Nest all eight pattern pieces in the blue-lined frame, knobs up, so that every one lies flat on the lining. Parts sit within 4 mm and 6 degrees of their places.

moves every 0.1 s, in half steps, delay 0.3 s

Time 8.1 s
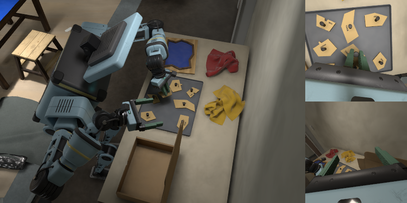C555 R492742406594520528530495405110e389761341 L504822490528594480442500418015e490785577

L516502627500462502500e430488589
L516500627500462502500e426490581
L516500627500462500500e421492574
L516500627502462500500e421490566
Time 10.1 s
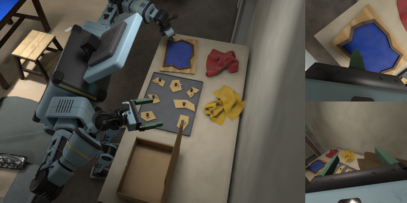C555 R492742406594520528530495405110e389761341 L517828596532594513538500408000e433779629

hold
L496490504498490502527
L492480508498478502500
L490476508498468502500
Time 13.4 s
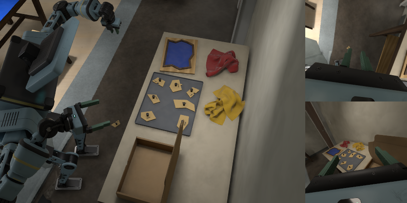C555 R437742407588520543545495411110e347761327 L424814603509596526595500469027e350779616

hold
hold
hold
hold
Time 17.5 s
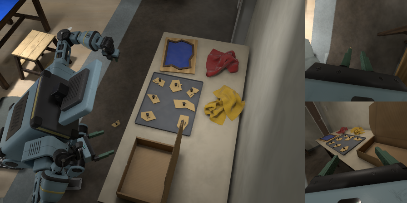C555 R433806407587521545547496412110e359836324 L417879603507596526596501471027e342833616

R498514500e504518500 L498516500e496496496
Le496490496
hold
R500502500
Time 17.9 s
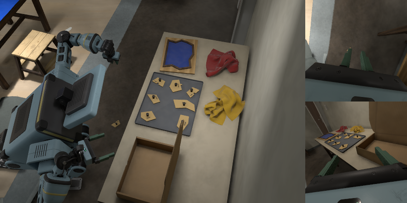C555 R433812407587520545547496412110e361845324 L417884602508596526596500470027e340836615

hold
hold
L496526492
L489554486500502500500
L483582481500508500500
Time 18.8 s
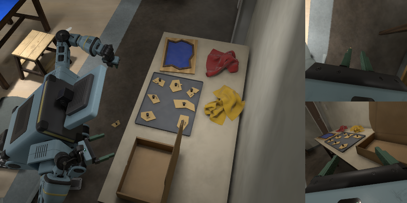C555 R433812407587520545547496412110e361846324 L415895600508596525595500468027e338833614

L474622467498532502500
L474622467498532502500
L472624467498532502500
L472622465498532502500
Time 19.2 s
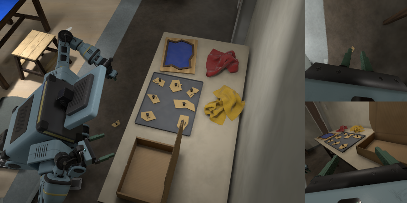C555 R433812407587520545547496412110e361846324 L409921592513597522586500449027e340835615

L472622465498532502500
L474622467500532502500
L474622467500532502500
L477622469498532502500
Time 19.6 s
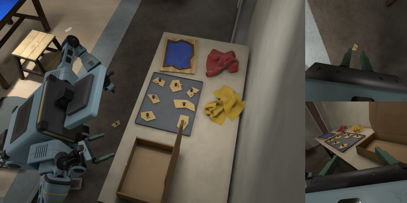C555 R433812407587520545547496412110e361846324 L403948584516597516571500429027e346849616

L479624471498532504500e507592478
L483624475498532504500e513590471
L489624478500532502500e512588465
L495626482500530502500e512590457
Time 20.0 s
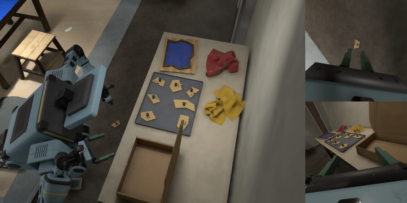C555 R433812407587520545547496412110e361846324 L397974577518598510552500414027e348870614

L499624486498524502500e516588451
L504616492500516500500e518580449
L508604498500508500500
L508580500
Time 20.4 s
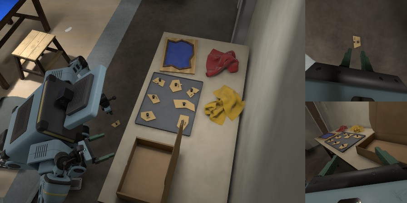C555 R433812407587520545547496412110e361846324 L394999572518598506530500405027e351890606

L508554502
L506528502
hold
hold
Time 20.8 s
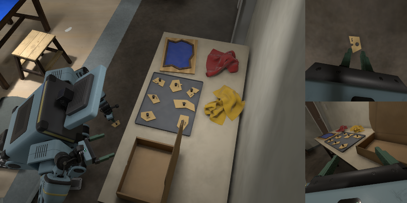C555 R433812407587520545547496412110e361846324 L395999570517598503522499402027e355906595

hold
L506518500
L514536499
L516546497
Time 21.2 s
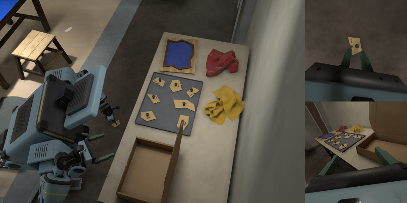C555 R433812407587520545547496412110e361846324 L396999570517598503522499403027e355908593

L512548499
L508540502
L506528502502500500497
L504514502
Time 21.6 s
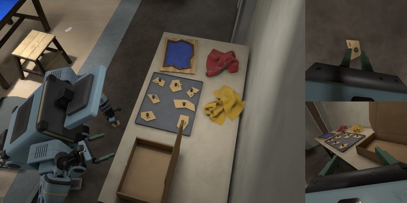C555 R433812407587520545547496412110e361846324 L399999570517598503522499403027e358913587

hold
L500500500500500500497
hold
L500500500500500500497
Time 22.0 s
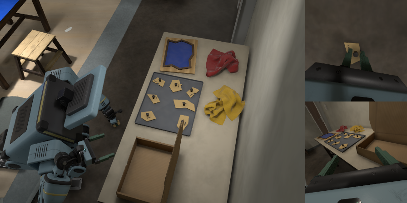C555 R433812407587520545547496412110e361846324 L400999570517598504522500403024e361917581

L500500500
L500500500500500500497
hold
L500500500500500500497
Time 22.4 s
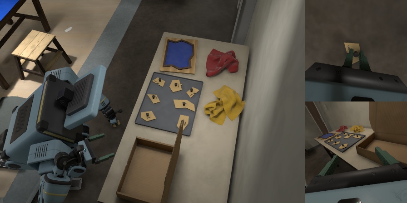C555 R433812407587520545547496412110e361846324 L400999570517598504522500403018e361917581

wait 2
L500496500e504494506
L496476500e495480526
L494448500
L492420502500498500500
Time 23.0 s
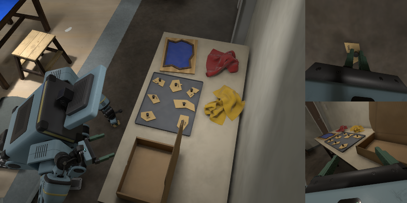C555 R433812407587520545547496412110e361846324 L400999570517598504522500403015e361917581

L494398502498494500500
L498384506498486500500e477422571
L502376510500480500500e483418565
L507374516500474500500e487418557
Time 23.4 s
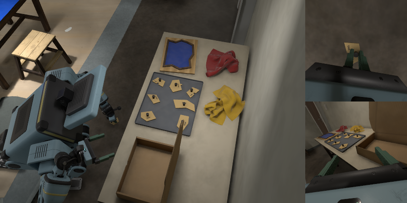C555 R433812407587520545547496412110e361846324 L399999571517598504523500403015e358910590

L511376520498472500500e488418549
L517378523498472500500e492418540
L521378525500472500500e496418534
L527378527500470500500
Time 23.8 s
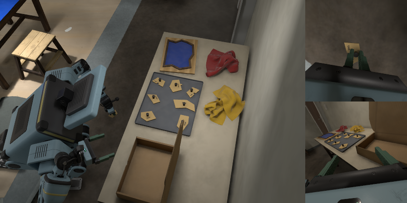C555 R433812407587520545547496412110e361846324 L400999573517598507539500408015e353893605

L531380531498470500500
L532380533498470500500
L532380533500470500500
L531380531500472500500
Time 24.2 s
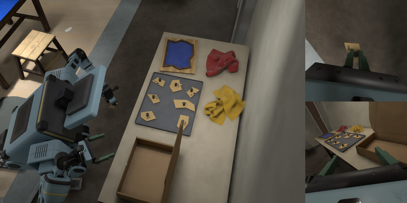C555 R433812407587520545547496412110e361846324 L405974579515598510558500418015e351874613

L531382531498472500500
L532382533498472500500
L532380533498472500500
L531380531500472500500
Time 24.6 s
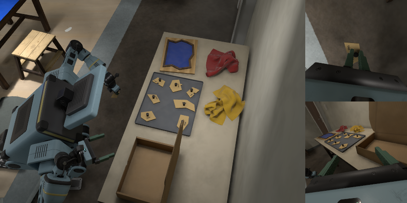C555 R433812407587520545547496412110e361846324 L412948587513598513574500433015e349858616

L531382531500472502500
L529388529498478502500
L527398527498484500500
L521416523500490500500
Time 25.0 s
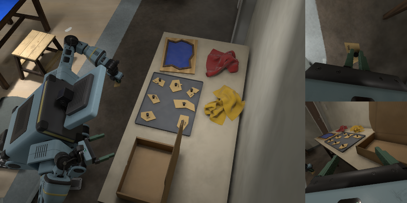C555 R433812407587520545547496412110e361846324 L419922594509598516586500450015e346847616

L517440515
L508468508
hold
hold
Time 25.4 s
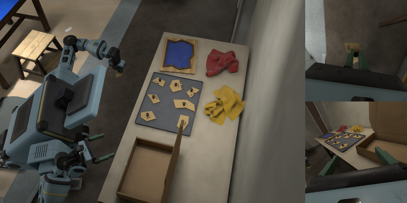C555 R433812407587520545547496412110e361846324 L424901599507598516591500460015e347847616

hold
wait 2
L502502500
hold
hold
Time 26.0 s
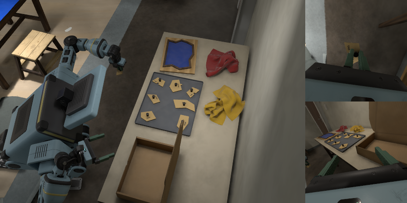C555 R433812407587520545547496412110e361846324 L425899600507598516592500460015e348848616

hold
R500498500 L500498500
R498492500e498492500 L500492500e498494500
R498482500e496482500 L500482500e498486500
R498474500e494472500 L500472502e498482500
R498466500500500498500e490464500 L500466500e498478500
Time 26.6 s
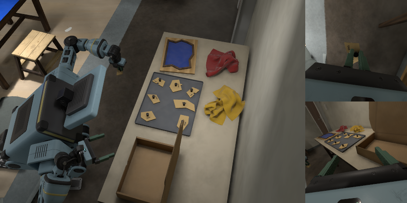C555 R433812407587520545547496412110e361846324 L425899600507598516591500460015e348849616

R498458500e486452501 L500458500500500498500e498472498
R498452500e482442501 L500450500e498472498
R498448500e482440501 L498450500e502478498
R498454500e484446501 L498456500e502480498
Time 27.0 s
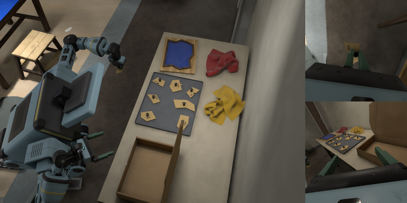C555 R432806407587520545547495412110e359840324 L425893600507598516591500460015e348845616

R500460500e486452501 L500460500e502478498
R500466498e488460499 L502466500e502478498
R500466500e488458499 L500464500e502476496
R498458500e486450499 L498460500e500472496
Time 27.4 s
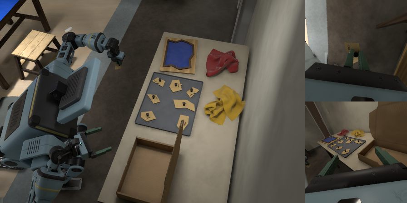C555 R432796407587520545547495412110e356827324 L425883600508598516592499460015e348839616

R500458500e486446501 L500458500e502470496
R500460500e486450501 L502460500e502472496
R500464500e486452501 L500462500e502472496
R500462500e486452501 L500464500e500472496
